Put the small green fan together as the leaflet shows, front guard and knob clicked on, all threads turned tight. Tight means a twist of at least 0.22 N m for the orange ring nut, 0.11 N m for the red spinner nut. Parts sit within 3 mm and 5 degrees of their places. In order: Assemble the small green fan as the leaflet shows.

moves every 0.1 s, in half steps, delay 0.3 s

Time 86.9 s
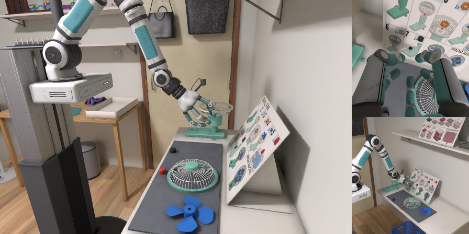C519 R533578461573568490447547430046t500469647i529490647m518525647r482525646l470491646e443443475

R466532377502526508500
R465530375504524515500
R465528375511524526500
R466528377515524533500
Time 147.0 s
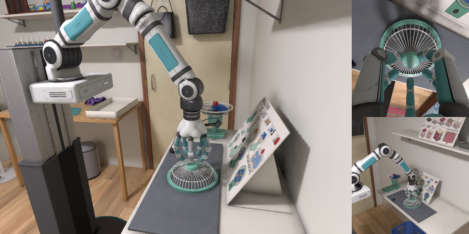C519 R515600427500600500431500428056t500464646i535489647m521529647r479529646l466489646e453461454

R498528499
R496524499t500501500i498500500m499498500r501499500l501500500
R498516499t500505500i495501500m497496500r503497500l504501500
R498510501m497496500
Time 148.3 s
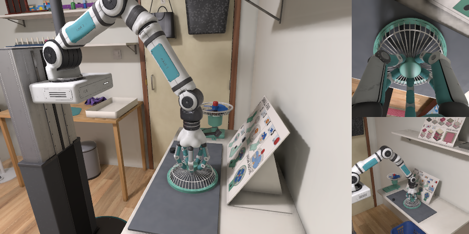C519 R515609427500600500431500428042t500470647i527491647m517523647r483523647l472491647e456467452

Ri477508487m486481487l522507488
hold
R496492501r513482488
R499482502
R503466512
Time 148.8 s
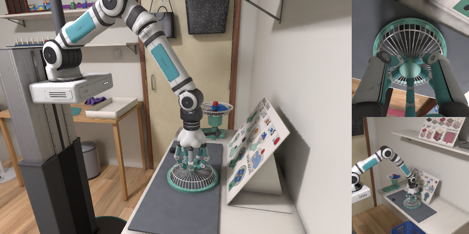C519 R515609427500600500431500428038t500473646i525492646m516521646r484522646l474492646e456467452

R506454523500496500500
R513438540500490500500
R520428557501488502500
R525424576501484502500
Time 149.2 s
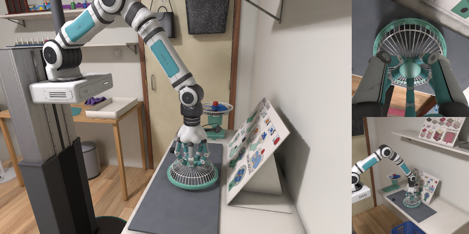C519 R515605429500600500431500428038t500473646i525492646m515522646r484522646l474492646e455464453

R529422589502480499500
R533420597502480499500
R533420597500480500500
R535422596500480500500
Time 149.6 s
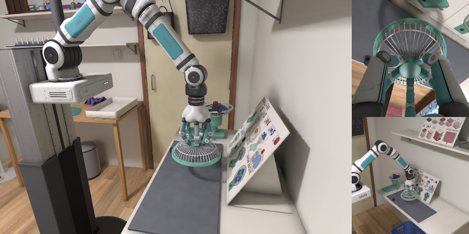C519 R521589443500600500439500421038t500473646i525492646m515522646r484522646l474491646e452455462

R535424596502480499500
R533430597502480499500
R533440597500480500500
R534454599500480500500
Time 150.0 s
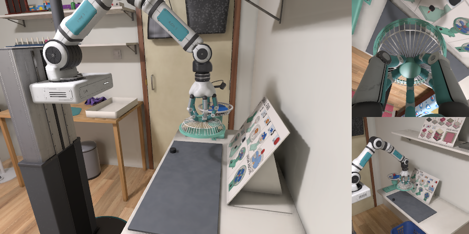C519 R529572465500600499452500412038t500473646i525492646m515522646r484522646l474491646e448448474

R534470599502480501500
R536482598502482499500i478507488m487481488l521508489
R536492598502482499500
R534496599502482499500
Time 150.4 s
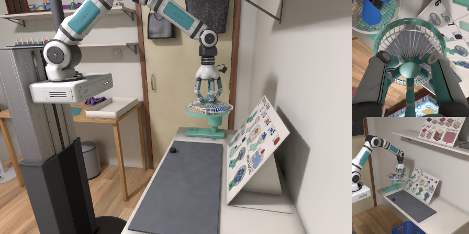C519 R536560487500600499467499406038t500473646i525492646m515522646r484522646l474491646e447446484

R533498597500484500500
R529502589500486500500
R526510578502488499500
R519516561501490498500
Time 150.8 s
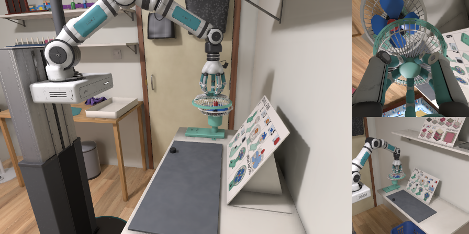C519 R545559509499600500480500402038t500473646i525492646m515521646r484522646l474492646e452453493

R514522544501492498500
R507524525
R501524512
R499518502
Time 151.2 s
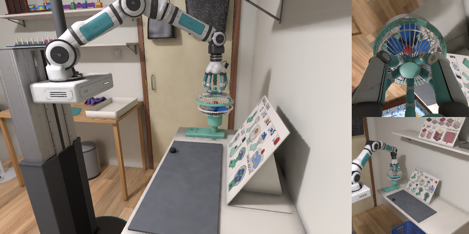C519 R551562526500600500488500401038t500473646i525492646m515521646r484522646l474492646e457462501

R498512499
hold
R497498497
hold
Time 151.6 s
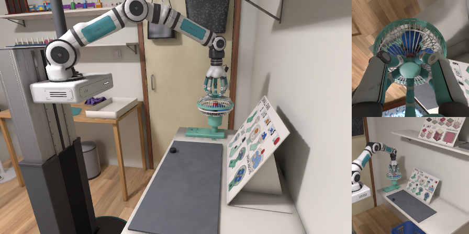C519 R552568528500600500489500401038t500473646i525492646m515521646r484522646l474492646e459467503

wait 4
R495496497
hold
R497496497
Rt500518491i479508488r514483489l521509488
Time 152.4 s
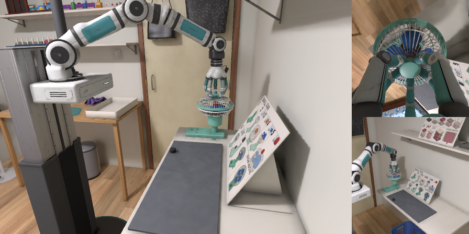C519 R552568528500600500489500401038t500473646i525492646m515521646r484522646l474492646e460467503

hold
R498500499
R500506500
R500512500
R498512499499500502500
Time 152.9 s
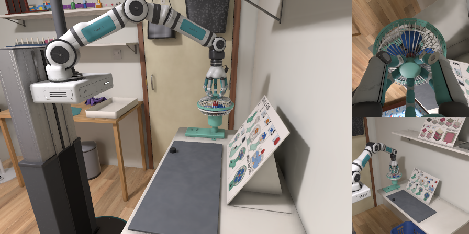C519 R552568528500600500489500401038t500473646i525492646m516522646r484522646l474492646e460467503

R498510499
R498510499
R495512497
R497518497
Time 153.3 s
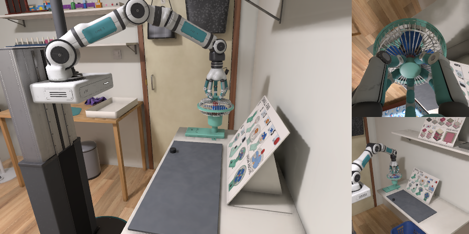C519 R552571528499600500489499401038t500473646i525492646m516522646r484522646l473492646e461469503

R497524497
R497528497t500516492i478507488r513481488l522506488
R495532497
hold
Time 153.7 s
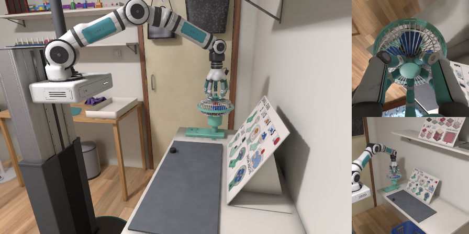C519 R552571528500600499489499401038t500473646i525492646m515522646r484523646l473492646e461470504

R497524497501500502500
R497512497
R497502497
R497494497
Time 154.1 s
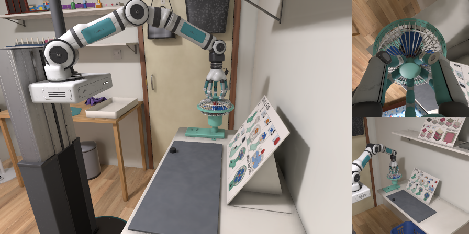C519 R552571528500600499490499401038t500473646i525492646m515522646r484522646l473492645e461470504

R497490497
hold
hold
R495496497
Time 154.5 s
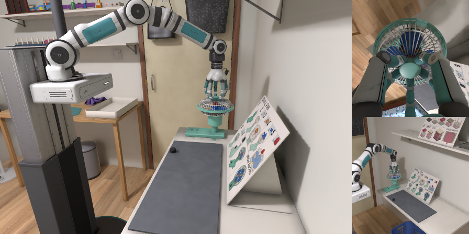C519 R552571528499600499490499401038t500473646i525492646m515522646r484522646l473492646e461470504

hold
hold
hold
R497496497500500500500
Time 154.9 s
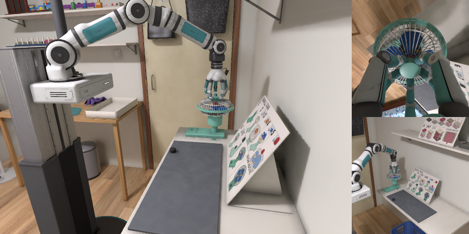C519 R552571528500600500490500401038t500473646i525492646m515522646r484522646l473492646e461469504

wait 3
R497494497t500512495i484505492m490486492r510487493l516505493
R497490497t500503499i495502498m497496498r503496498l505502498
Rt500499500i501500500m500501500r500501500l499500500
hold
Rt500500499m500500499r500500499
R498494499500498500500t500500499i500500499m501501499r499500499l500500499
R498490499t500498500i503499500m502503500r498502500l497499500
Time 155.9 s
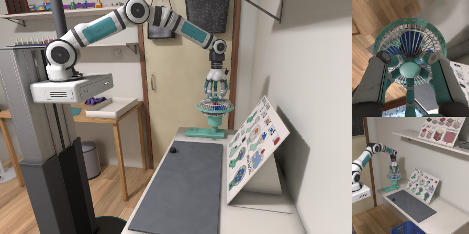C519 R552571528500600500490500401041t500472646i526492646m516523646r483523646l472491646e460469503

R495482497502498499500t500499500i501500500m501500501r500500501l499499500
R487474489502490493500t500503499i495501499m498496499r503497499l505501499
R476472482501480489500t500510496i485505494m492488494r508489494l514504494
R463470471501466481500t500500501i500500501m500500501r500500501l499499501
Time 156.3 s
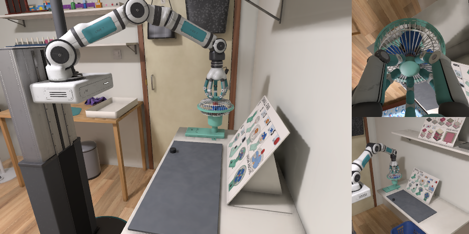C519 R552569528500600500491499400043t500470646i527491646m517524646r482524646l471491646e460468503

R452472461501454473500t500497501i503499501m501502501r498502501l498499501
R443478453497446468500t500496502i508497503m504506503r496505503l495498503
R440490450492442465500t500499501
R438498449492446463500l499500501
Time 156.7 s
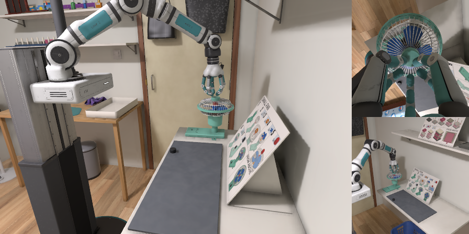C519 R548564525508600501506501400030t500475644i520494643m513518643r487518643l478493643e453456501

R435506445495470460500r500501501
R429514439503494458500
R425528440505504459500
R424542436503508460500
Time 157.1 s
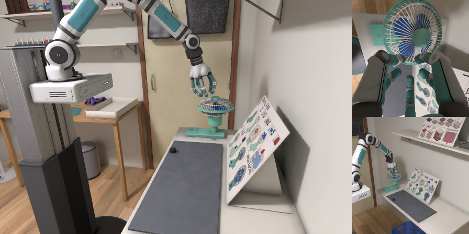C519 R536561515533594506545490411041t500471647i527491646m516523646r483523646l473491646e437438494

R431554440487488468500
R438562442461460478500
R442568450443444491500
R445570451440440506500
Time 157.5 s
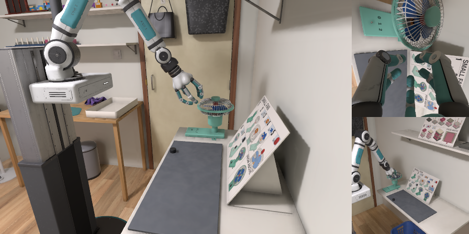C519 R522567502561579508540478411042t500471647i527491646m517523646r483524647l472491647e428432489

R447570452443438520500
R450566456450438528500
R455562458455442533500
R463562463469456540500
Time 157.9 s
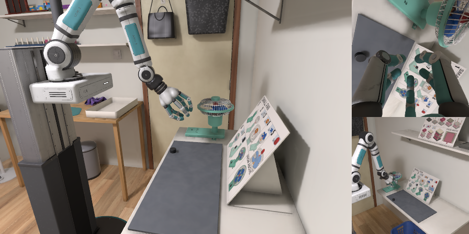C519 R509582490564577504566448446042t500471647i527491646m517523646r483524647l472491647e436437486

R466564468484476546500
R475556476495492543500
R483544484501500535500
R490530488501500525500
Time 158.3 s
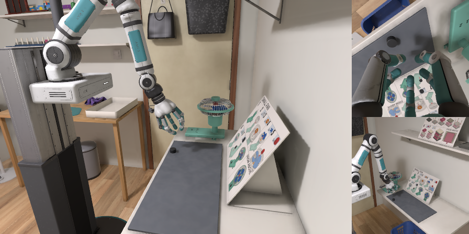C519 R499597481542591500591458495042t500471647i527491646m517523646r483524647l472491647e443442482

R496518495500496516500
R498508499
R498500499501500502500
hold
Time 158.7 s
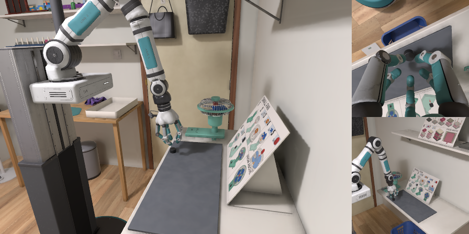C519 R495608478516599499599484500042t500471647i527491646m517523646r483524647l472491647e450450480

R499498498500500500500
hold
hold
hold
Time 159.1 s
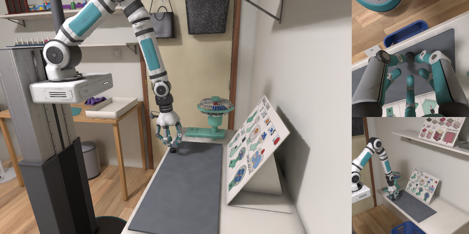C519 R494609478512599500599488501042t500471647i527491646m517523646r483524647l472491647e451451479

hold
hold
hold
R499500498
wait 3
R498504499
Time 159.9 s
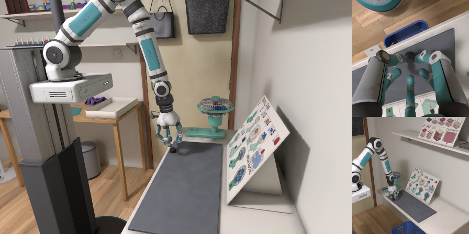C519 R495609478512599500599488501042t500471647i527491646m517523646r483524647l472491647e452451480

R498512501
R498522501
R498528501
R498528501
R498526499t500502500i499501500m500499500r501498500l502500500
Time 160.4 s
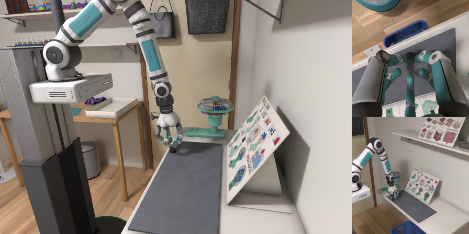C519 R495611478512599500599488501042t500471647i527491646m517523646r483524647l472491647e453452480

R498518499t500505500i496502500m498497500r503495500l505501500
R498510499t500505500
Rt500505500i496501500m498497500r503495500l505502500
Rt500505500i496501500m498497500r503495500l505502500
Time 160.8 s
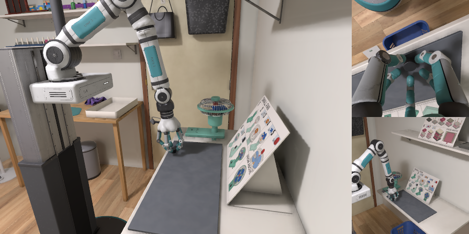C519 R495617478512599500599488501041t500471647i527491646m517523646r483524647l472491647e456457480

Rt500505500i496501500m498497500r504495500l505502500
Rt500505500i496501500m498497500r504495499l505502500
Rt500500499i495501500m497496500r501499499l505502500
Rt500504498i496501498m498497498r504495497l504501498
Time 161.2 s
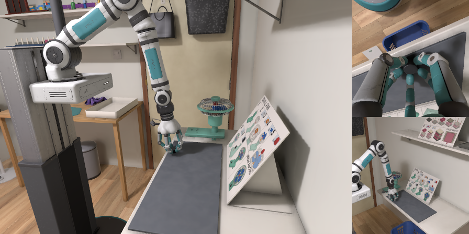C519 R495618478512599500599488501030t500478647i523493646m514520646r487518647l478493647e457459480

Rt500510494i488504493m493490494r509487492l512504493
Rt500516492i481506488m489484489r514481487l520506487
Rt500513494i485505492m491488492r511484490l516505491
hold
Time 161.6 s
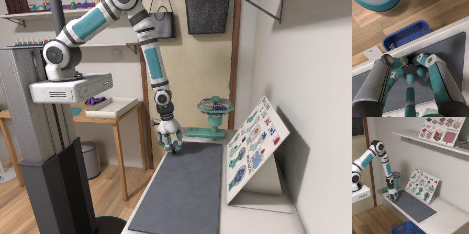C519 R495618478512599500599488501027t500479647i521493647m513518647r488517648l481494648e457459480

hold
R498492499
R498486501
R499482511500496500500
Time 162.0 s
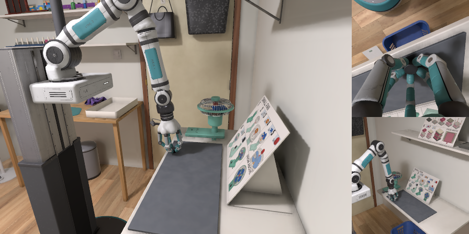C519 R495618478512599500599488501025t500480647i520494646m513517646r489516647l482494646e457459480

R503480524500492500500
R504478545500488500500
R505480561500486500500
R507486579500480500500
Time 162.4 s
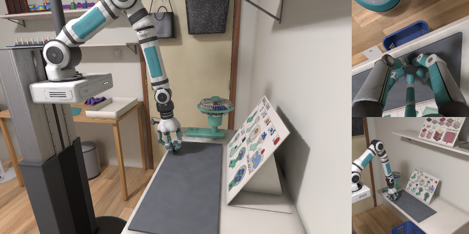C519 R495616479512599500599488502025t500480647i520494646m513517646r489516647l482494646e456457480

R512490594500476500500
R512494603500476500500
R510496603502478499500
R509498599502478499500
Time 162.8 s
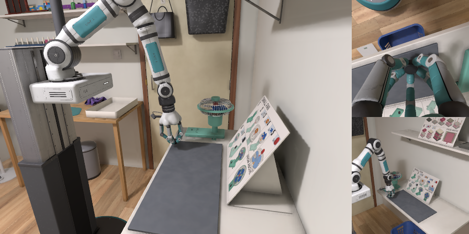C519 R497612493512599501598488513025t500480647i520494646m513517646r489516647l482494646e454454489

R509496593502480499500t500514493i483506490m490487491r511483489l517505490
R505496579502484499500t500512494i485505492m491489493r510485491l515504492
R505496563502488499500
R504498543500492500500
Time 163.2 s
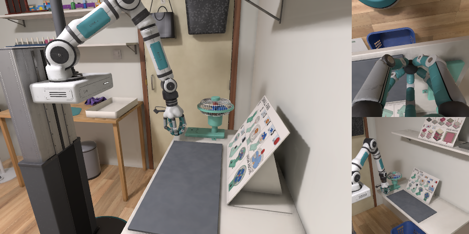C519 R500612515512599503594488530025t500480647i520494646m513517646r489516647l482494646e453456502

R503498526500496500500
R499498511502498499500l515505491
hold
hold
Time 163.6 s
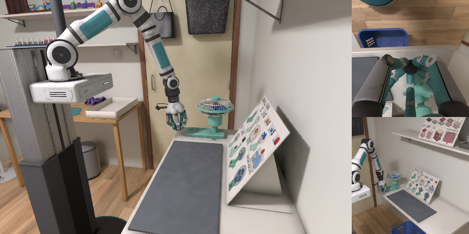C519 R501612530511599504591488539025t500481647i520494646m512517646r488516647l482494646e452458510

hold
R519498501503500495500
R540498503504500491500
R552500506505500488500
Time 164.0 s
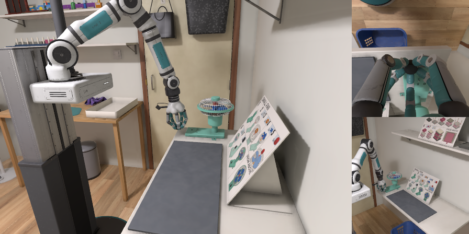C519 R501612532512599505591488540025t500481647i520494646m512517646r488516647l482494646e452458511

R554500508505500488500
R549500505502500491500
R540500503501500496500
R526498503
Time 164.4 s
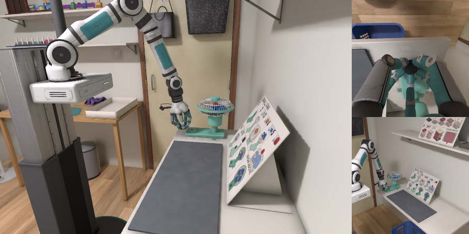C519 R509612533517598507590482540025t500481647i520494646m512517646r488516647l482494646e453460510

R515498500
R506500498
R500502500
R498504501500500500500
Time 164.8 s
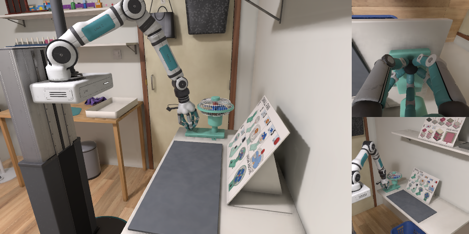C519 R518612534520598508589478540025t500481647i520494646m512517646r488516647l482494646e456464510

R498506499499500502500
R499506498
R498506499499500502500
R498506499
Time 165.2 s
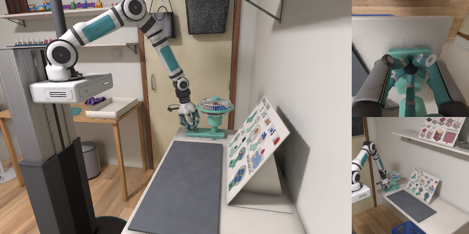C519 R520613535520598508589478540025t500481647i520494646m512517646r488516647l482494646e456465510

R498504499499500502500
R498502499t500513493i484505491m491487492r511483489l516505490
Rt500514493i482505490m490485491r512482488l518505490
Rt500516492i480506488m489483489r513480486l520506488
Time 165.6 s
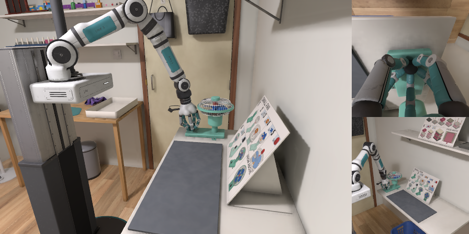C519 R520615535519598507590480540025t500481647i520494646m512517646r488516647l482494646e457467511

Rt500516491i479506487m488483488r514479485l521506487
R497502497t500519489i475508484m485480485r516476482l524507484
R497506497500500506500t500525484i468510476m480473477r521470473l532510476
R498510499497500511500t500526483i467510475m480472476r522469472l533510474
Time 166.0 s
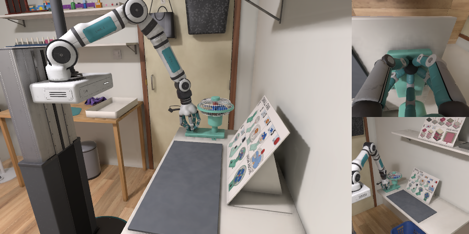C519 R520615535518598506590481540024t500481647i520494646m513517646r488516647l482494646e457467511

R498512499m480472475r522468471
R498516499
R497520497
R497524497
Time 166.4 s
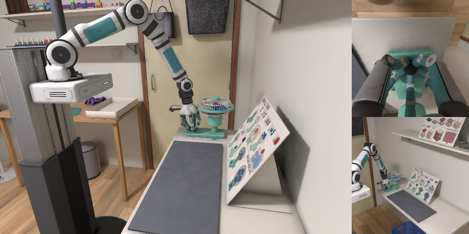C519 R520616535513599505590486540023t500482646i519494645m512517645r488516647l483494645e458469511

R498528499
R498532499
R498532499501500502500
R498530499
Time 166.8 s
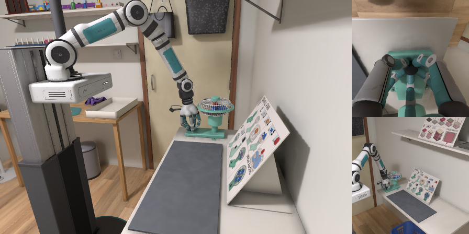C519 R520616535513599505590486540023t500482646i519495645m512517645r488516647l483494645e459470511

R498520499
R498508499
R498498499
R497490497
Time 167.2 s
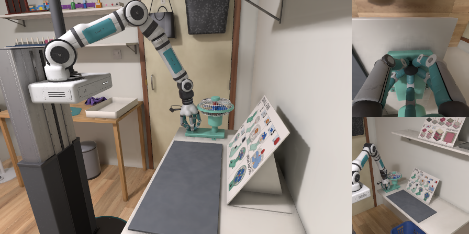C519 R520616535513599505591486540023t500482645i519495645m512517645r489516647l483494645e459470511

hold
R498492499
hold
hold
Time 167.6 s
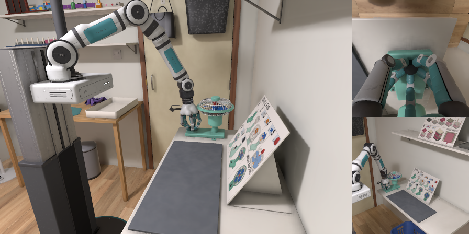C519 R520616535512599504591487540023t500482646i519494645m512517645r488516647l483494645e458469511

R497496497
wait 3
R498494499t500516491i478507487m487482487r515480485l521507487
R498492499t500503498i496501498m497496498r503496498l504501498
R498490499501500498500t500499500i501500500m500501500r499500500l500499500
R498492499503500495500
R498492499502500493500t500500499i500500499m500500499r500500499l500500499
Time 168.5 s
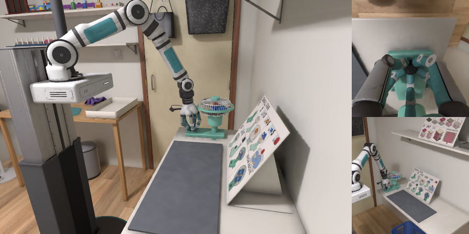C519 R520616535512599505591487540024t500482646i519494645m512517645r489516647l483494645e458469511

R495492497504500491500t500500499i500500499m500500499r500500499l500500499
R495490497505500488500t500497499i502499499m502503499r498503499l497500499
R495486497506500486500t500492500i507497500m505507501r495507500l491498500
R492484500506500484500t500491500i508497501m506507501r495507500
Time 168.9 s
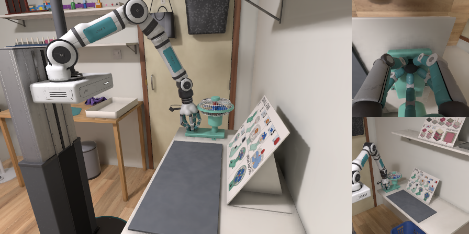C519 R520615535515599506590484540028t500479647i522493646m513519646r487517647l481493646e458468511

R487482499506498484500t500497500i503499501m502502501r498502500l497499501
R484482500504498486500t500497501i503499501m502502501r498502500l497499501
R475484501504498486500t500495501i505498501m503504501r497504500l495498501
R458478505507496481500t500491500i509497500m505507500r495507500l491497500
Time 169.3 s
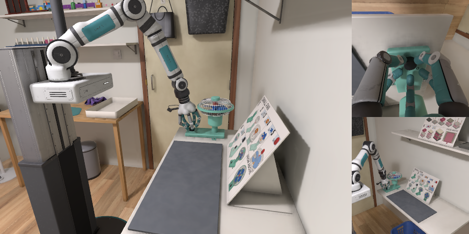C519 R520612535525596510588473539040t500472646i526491646m517524646r484522647l475492645e455464510

R443466510510494476500r495507500l492497500
R432454511513492472500i504499500
R428446512514490469500t500498500m501501500
R430442511515490471500r500501500
